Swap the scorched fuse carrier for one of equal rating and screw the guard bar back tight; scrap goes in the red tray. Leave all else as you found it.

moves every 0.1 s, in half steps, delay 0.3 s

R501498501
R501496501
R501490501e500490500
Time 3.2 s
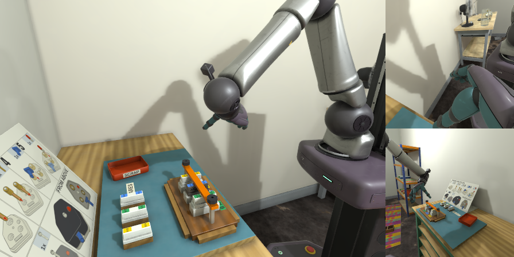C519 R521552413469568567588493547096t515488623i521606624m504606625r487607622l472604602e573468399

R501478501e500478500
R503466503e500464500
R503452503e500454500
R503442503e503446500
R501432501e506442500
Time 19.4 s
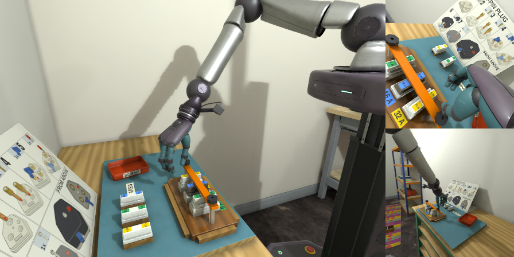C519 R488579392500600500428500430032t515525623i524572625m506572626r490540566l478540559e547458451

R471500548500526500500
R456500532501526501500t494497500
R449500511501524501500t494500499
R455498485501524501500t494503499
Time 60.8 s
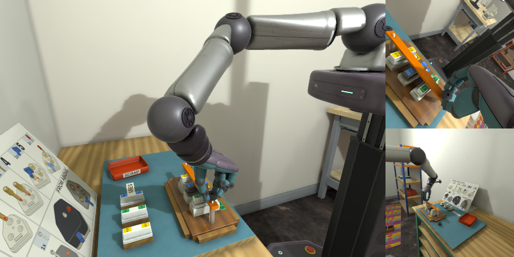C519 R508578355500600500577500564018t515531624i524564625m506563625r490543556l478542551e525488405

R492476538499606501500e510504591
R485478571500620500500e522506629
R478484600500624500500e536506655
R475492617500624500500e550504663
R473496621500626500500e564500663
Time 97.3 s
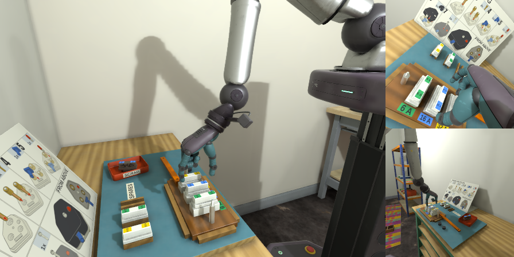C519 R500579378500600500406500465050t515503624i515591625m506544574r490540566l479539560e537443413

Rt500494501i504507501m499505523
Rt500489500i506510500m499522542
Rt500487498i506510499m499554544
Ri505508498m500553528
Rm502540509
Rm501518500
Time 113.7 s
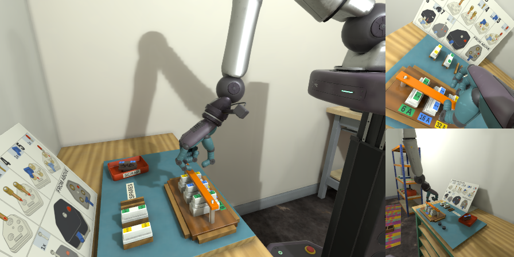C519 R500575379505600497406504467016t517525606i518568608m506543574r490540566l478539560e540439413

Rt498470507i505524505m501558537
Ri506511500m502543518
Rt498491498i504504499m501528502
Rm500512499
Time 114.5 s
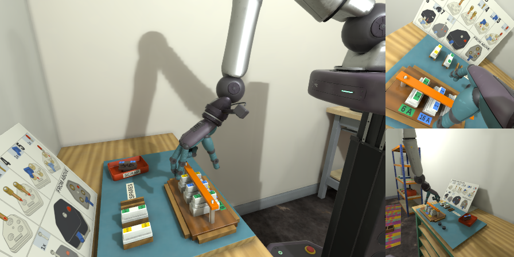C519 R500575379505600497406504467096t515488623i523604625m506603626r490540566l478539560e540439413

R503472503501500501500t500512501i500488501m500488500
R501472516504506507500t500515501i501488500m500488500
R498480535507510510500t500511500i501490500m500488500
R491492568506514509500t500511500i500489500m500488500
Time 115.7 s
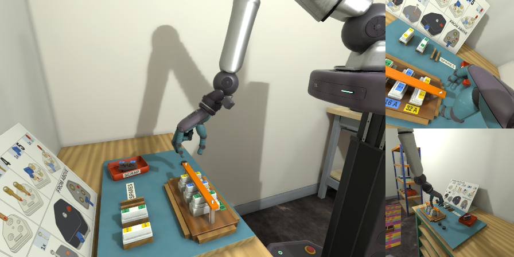C519 R495574407501600500401501484039t515520625i524574626m506574625r490540566l478539560e545438428

R482574607501514501500e502582582
R486566592501512501500e503574569
R489554572500510500500e504560550
R494534545
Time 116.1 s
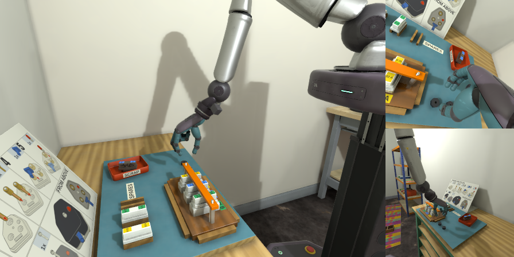C519 R491584426501600500400501493036t515521624i524571625m506572625r490540566l478539560e545449442

hold
hold
hold
hold
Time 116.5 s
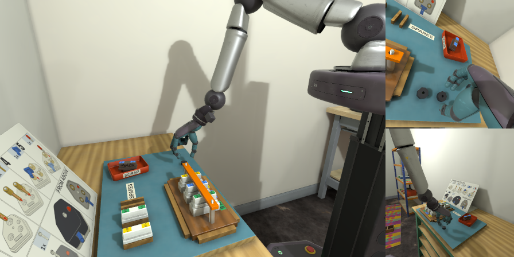C519 R490591435501600500400501497036t515521625i524572626m506572625r490540566l478539560e545456448

R499514499
R497528497
R496538496
R497538497
R499526499
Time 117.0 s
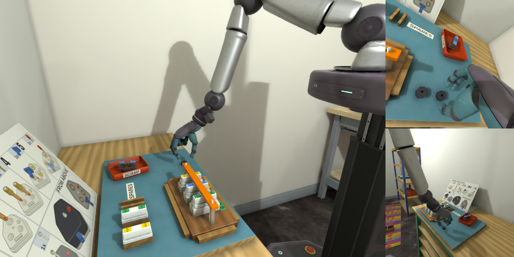C519 R490592435501600500400501498036t515521625i524572626m506572625r490540566l478539560e545457448

hold
hold
Rt500506500i500493500m500494500
Rt500512500i500487500m500488500
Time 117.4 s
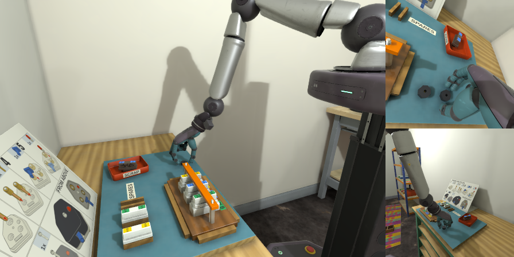C519 R489598435501600500400501497036t515521625i524572626m506572625r490540566l478539560e543463448

Rt500512500m500488500
Rt500504499i499497499m500498499
Rt501507497i499497498m500499498r500500498l501501498
Rt502513495i499495497m500498497r500500497
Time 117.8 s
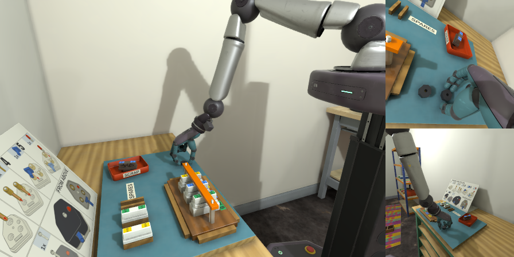C519 R489598435501600500400501497021t515528625i524564626m506564626r490540566l478539560e543463448

Ri499494498m500496498l501500497
Rt501511497i499492498r500500497l500500497
Rm500495499r500500497
Rr500500497l500500498
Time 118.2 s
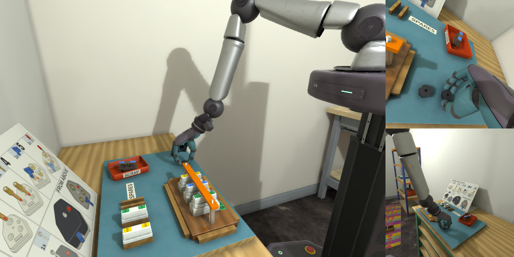C519 R489598435501600500400501497018t515531624i524564625m506563624r490540564l479540558e543463449

Rr500500497l501501498
hold
Rr500501497l500501498
R501496499
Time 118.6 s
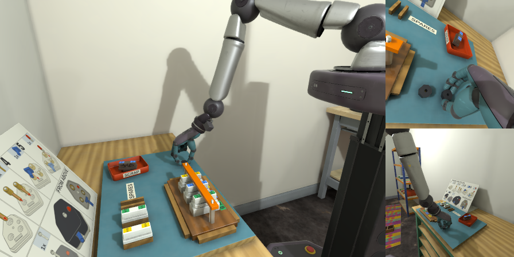C519 R489598435501600500400501497018t515531624i524564625m506563625r490540561l479539555e543463449

R503480494501496501500
R504458487501492501500r499501498l500501498
R509434466501478501500
R516418445500466500500
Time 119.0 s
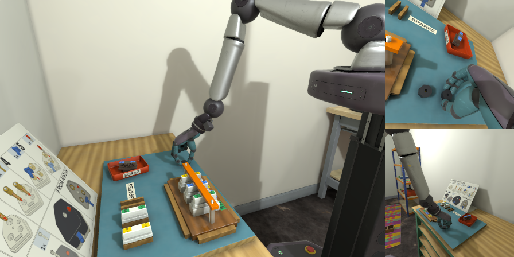C519 R489598435501600500400501497018t515530624i524564625m506563625r491541558l479541553e543463448

R522412425500454500500r500502499
R524414415500450500500
R524422413499448501500
R524432410499446501500
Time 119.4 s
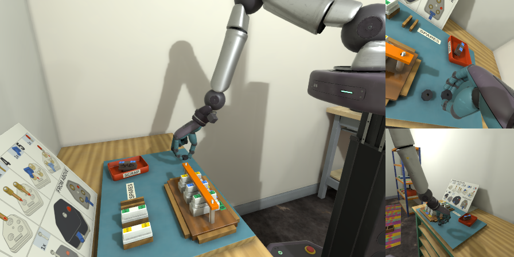C519 R490589429500600500401500486018t515530624i524564625m506563625r490542556l478542551e546456448

R525446403497446500500
R527460396499446499500
R530474387500446500500
R533486382500446500500
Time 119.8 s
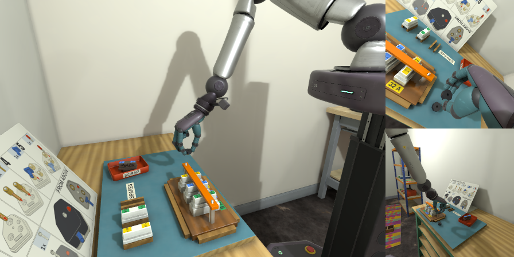C519 R494577416500600500409500459018t515530624i524564625m506563625r490543556l478542551e552448451

R533494379500446500500
R533498376500448500500
R531498377499448501500
R533498376497446500500
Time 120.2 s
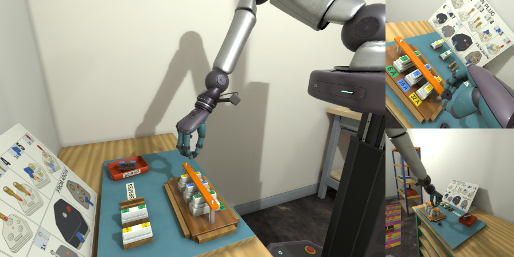C519 R499573396500600501427500431018t515530624i524563625m506563625r490543556l478542551e553449453

R533498376497446500500
R533500376499448499500
R531502377500450500500
R531506383500452500500t502510498
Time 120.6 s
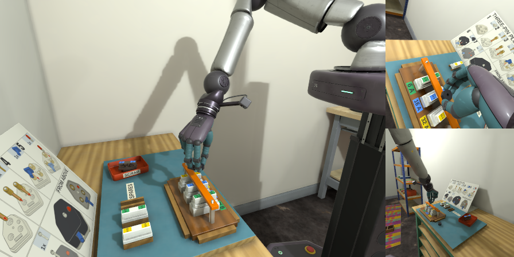C519 R503573379500600500447500415018t515530624i524563625m506563625r490543556l478542551e549454451

R524516410499462501500
R516526442499474501500
R510522473499486501500
R504514490
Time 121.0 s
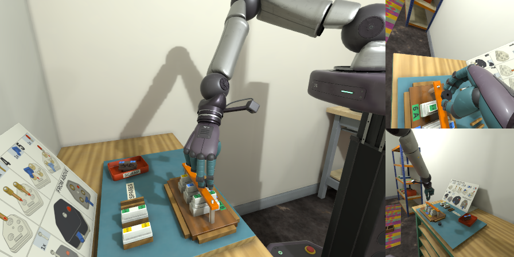C519 R507574360500600500471500404018t515530624i524563625m506562625r490543556l478542551e543462447

hold
hold
hold
R501502501501500496500
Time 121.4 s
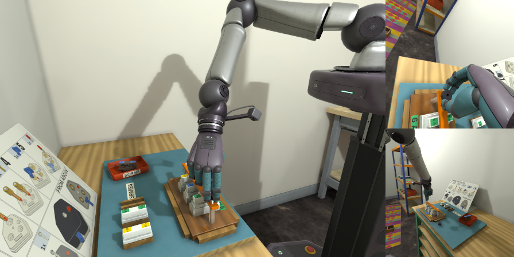C519 R509577355500600500480500402018t515530624i524563625m506562625r490543556l478542551e539468444

R500504503501500493500
R500508503
R500508503
R501508501
R503508500500504500500
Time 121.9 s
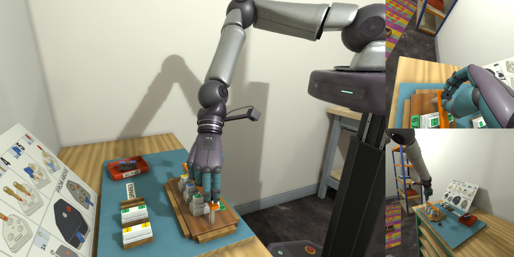C519 R509577355501600500480500402018t515530624i524563625m506562625r490543556l478542551e539469444

R504508499501530499500
R506506497501558499500
R506502497501584499500t502512497i498493498m500498499e474336285
R504502499503602500500e488348238
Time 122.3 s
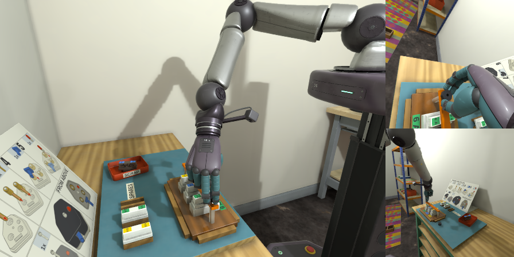C519 R509579355503600500479501402018t515530624i524563625m506562625r490543556l478542551e538469443

R501500501504614501500
R500498503507620504500t508513497i499496499
R499498504507622504500
R500498503507616504500
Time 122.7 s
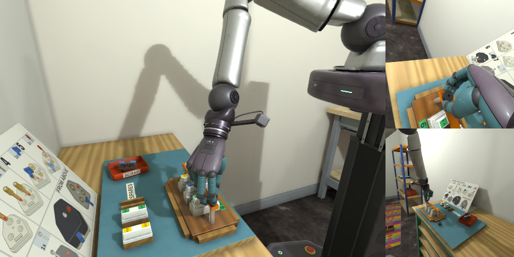C519 R509580355505600499447502415018t511529624i523561625m506563624r490543556l478542551e535451420

R500498503506586503500
Ri499493498
hold
R503500500501508501500
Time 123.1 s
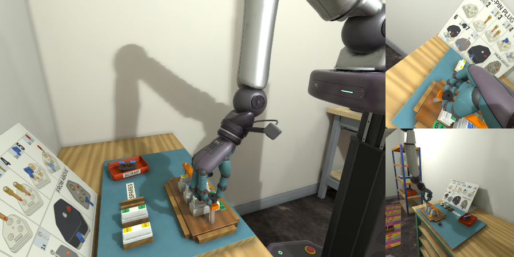C519 R509579355504600499407503464018t514530624i523563625m506563624r490543556l478542551e540441384

R503500500
hold
hold
R500500500t503509497i499495498
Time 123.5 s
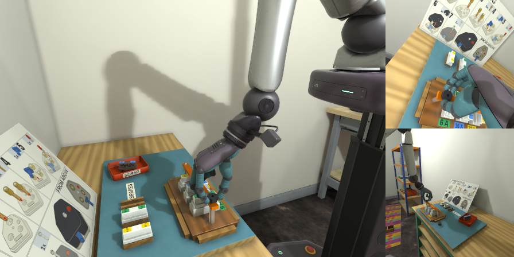C519 R509579355503600500401503484018t515530624i523563625m506562624r490543556l478542551e544440373

Rt501503500i500498500m500499500
R497498500t500499500i500501500m500501500
R496498499t500497500i500503500m500504500
R494498500t500496500i500506500m500506500
R494496500t501493500i500508500m500508501r500498504l500499504
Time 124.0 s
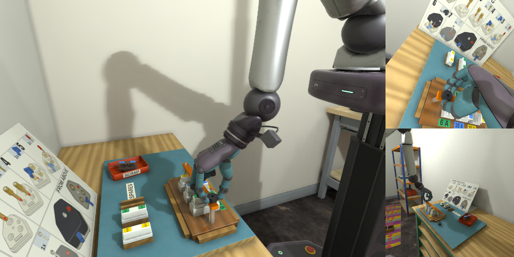C519 R509579355503600500401503485019t515529624i523563625m506562624r490543556l478542551e544440372

R494496500l500499503
R493496499r500498507l501498506
R492496483500492503500t500499500r500500504l500500503
R486496469500484506500t500501500m500501500r500500504l500500503
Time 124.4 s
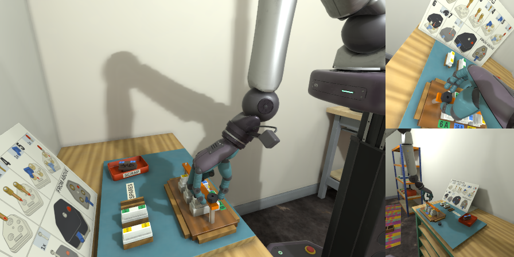C519 R508579355503600500401503485030t514523625i523569625m506568625r490543556l478541551e544440372

R475498463499478507500l500500502
R464498468499476504500t501504499r500500502
R456498492499476501500r500500502
R457498514499474501500t500505499l500500501
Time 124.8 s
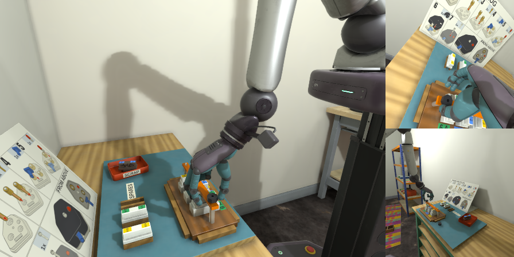C519 R506579353502600501402502482038t514519625i523572625m506572625r490541563l478540557e544440372

R471498536499474501500t499504500r500499501
R491498551500474500500r500499501
R516498545500474500500t497500500l501499501
R538500533500474500500
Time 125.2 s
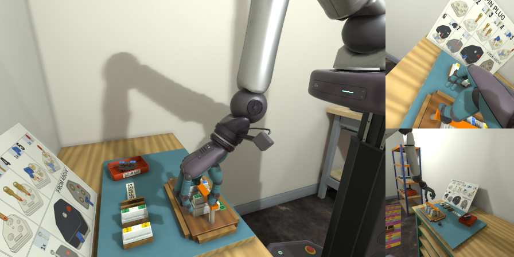C519 R500579349500600500405500469036t517522624i523572625m506572625r490541565l478540558e541442376

R551500509499474501500t499497500
R554500487499474499500t500495501
R544500465499474499500t501494501
R527500451499474499500t504496501
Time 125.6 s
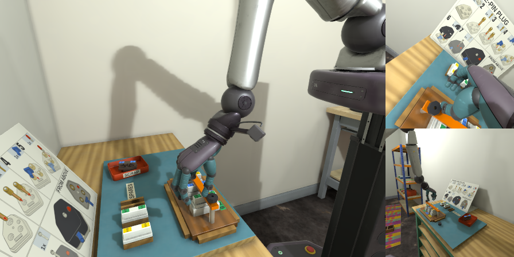C519 R500579356500600501410500456031t514526624i523572625m506572625r490540566l479539560e538442388

R503500446500474500500t506499500
R481500452500474500500t506503500
R464500468499474501500t504505500
R455498491499476501500t502506500
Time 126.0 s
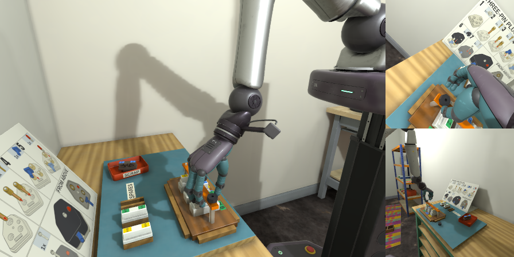C519 R507579353500600500417500444040t511518625i523572625m506572625r490540566l479539560e538442391

R460498519499476501500t500506499
R473498541500476500500t498504499
R497498551500474500500t497502499
R521498547500474500500t497499500
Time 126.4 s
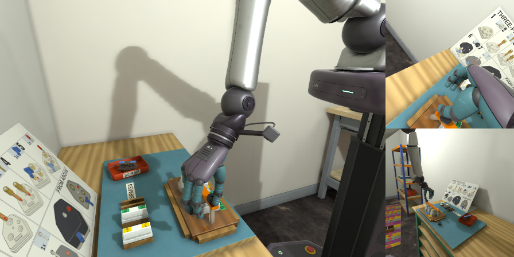C519 R504579346500600500426500433038t519519625i523572625m506572625r490540566l479539560e536444393

R543498530500474500500t497496501
R556500509499474499500t498494501
R555500485499474499500t500493501
R548502467499474499500t503494501
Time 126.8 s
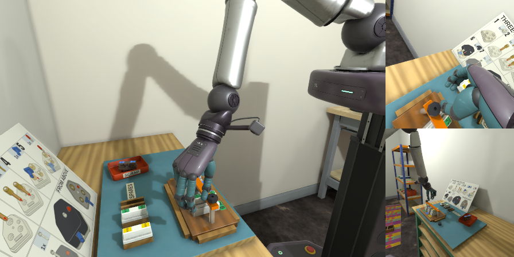C519 R500579352500600500436500424030t516527623i523572625m506572625r490540566l479539560e535447408

R529500452500474500500t506498501
R506502446500474500500t506502501
R481500455500474500500t505504500
R464500471497474500500t503507500
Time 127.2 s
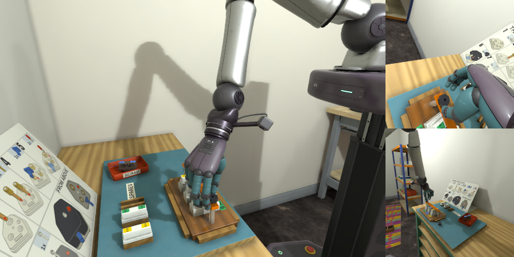C519 R508579353500600500447500415039t510518624i523572625m506572625r490540566l479539560e535448415

R456500498499474501500t500507499
R457498525499476501500t497506499
R475498544500476500500t495503500
R499498551500476500500t495499500
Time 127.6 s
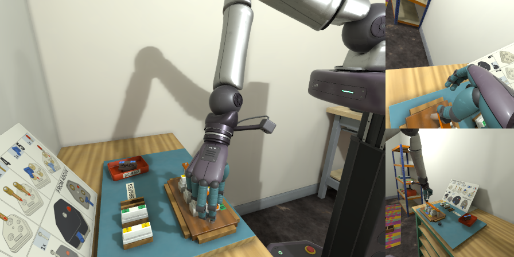C519 R508579345500600501460501409039t520518625i523572625m506572625r490540566l479539560e533454417

R526498544500474500500t496496501
R545498532500474500500t498493501
R539498517t500493501
R530500507499488499500t503494501
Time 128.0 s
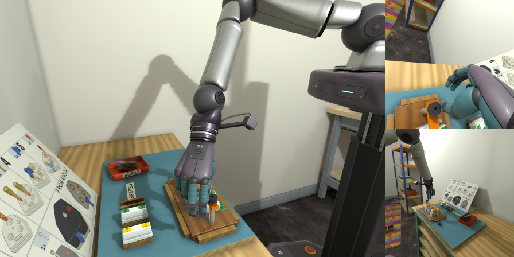C519 R503579349500600500472500404029t516528624i523572625m506572625r490540566l479539560e534466434

Rt504497500
R506500500t504499500
hold
hold
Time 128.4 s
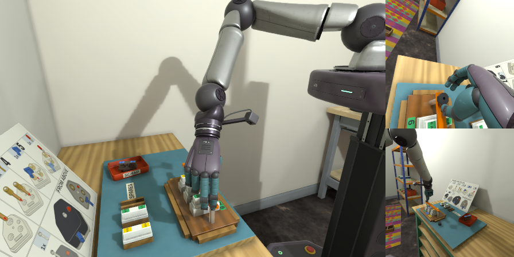C519 R508579353500600500483500401037t512520625i523572625m506572625r490540566l479539560e537470442

R516498487t502501500
R527498476t502502500
R527500459
R515500452t501505500
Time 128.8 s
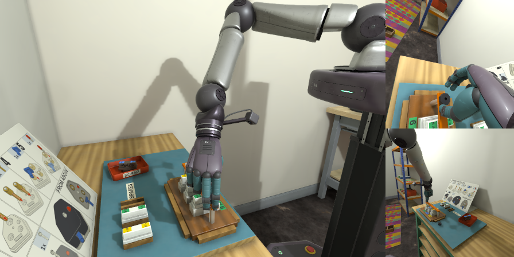C519 R508579353500600500484500401038t515519625i523572625m506572625r490540566l479539560e538471443

R488500453t500506499
R464498466t499507499
R449498491
R449498516t496503500
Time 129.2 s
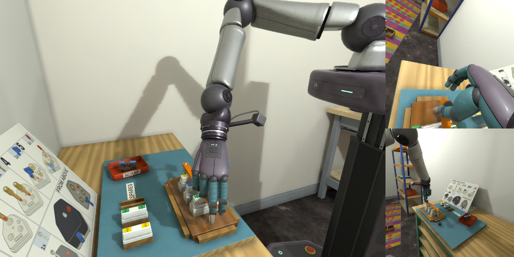C519 R512579348500600500484500401040t517518625i523572625m506572625r490540566l479539560e535468436

R467500541t496500500
R491500551t497498500
R519500548t498495501
R538500536t499493501
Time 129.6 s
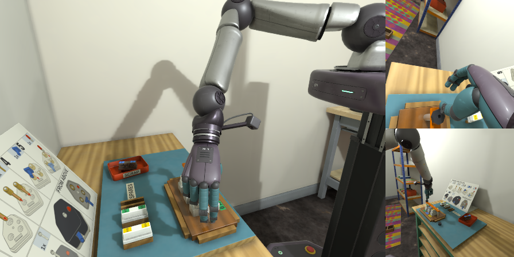C519 R505579345500600500484500401032t517525624i523572625m506572625r490540566l479539560e534472436

R537500520t501493501
R527500510t504494501
hold
R506498500t503499500
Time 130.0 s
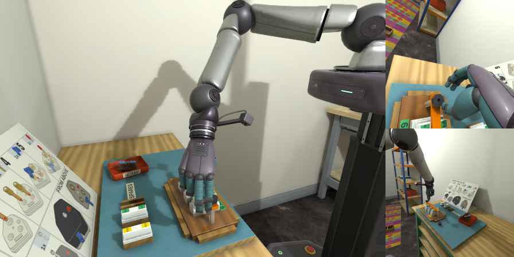C519 R505579352500600500484500401033t511525624i523572625m506572625r490540566l479539560e537473442

Rt502501500
Rt501502500
R503498497t500503500
R517498486
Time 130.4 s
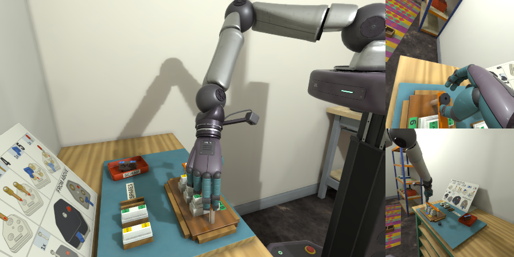C519 R508579353500600500484500401038t515519625i523572625m506572625r490540566l479539560e538471443

R527498471
R522498454t500504499
R505500445
R474500456t500508499
R448500472499498501500t498509499
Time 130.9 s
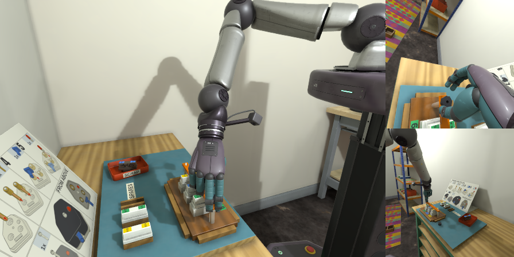C519 R510579351500600500484500401041t514516625i523572625m506572625r490540566l479539560e537470441

R445498487499484501500t495508499
R453498498499468501500t492504499
R474498522500454500500t497499500
R491498551500448500500t500496501
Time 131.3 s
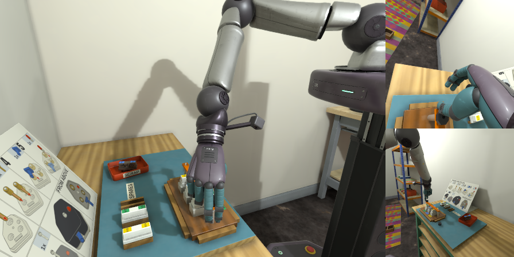C519 R508579344500600500484500401034t520523624i523572625m506572625r490540566l479539560e534470435

R519500568500446500500
R543502567500442500500t501500500m500499500
R545502546500424500500t501500500i500499500
R531502523500404500500e489546477
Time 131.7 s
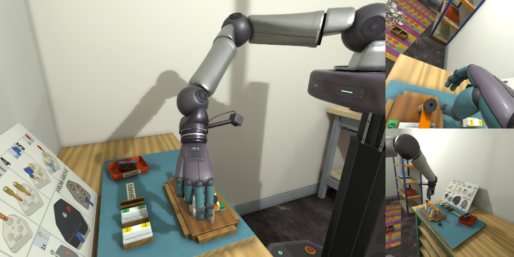C519 R503579348500600500507500400034t514523624i523572625m506572625r490540566l479539560e535482440

R513500507500390500500m500499500e467548435
R503500500500382500500e457538410
R501498499500378500500
R501498499500376500500
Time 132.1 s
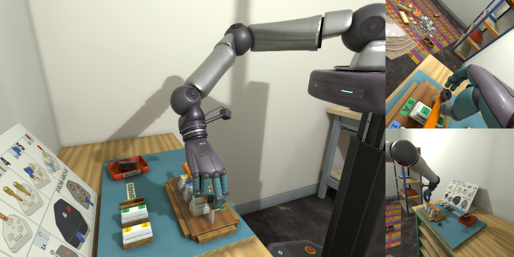C519 R508580356500600500547500412033t515523624i523571625m506571625r490540566l479539560e537489445

R503498497501376499500
R501498496501384499500e467500386
R500498497501414499500
R501498499
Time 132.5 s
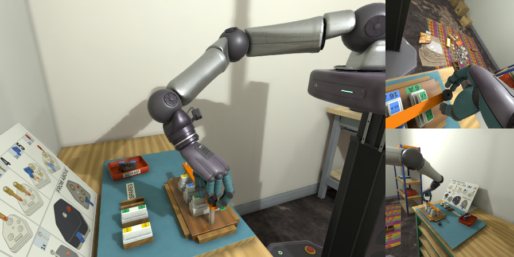C519 R508580356499600499591500458033t515523624i523571625m506571625r490540566l479539560e531494431

hold
Rt500506500i500494500m500494500
Rt500512500i500488500m500488500
Rt500504500i500496500m500497500
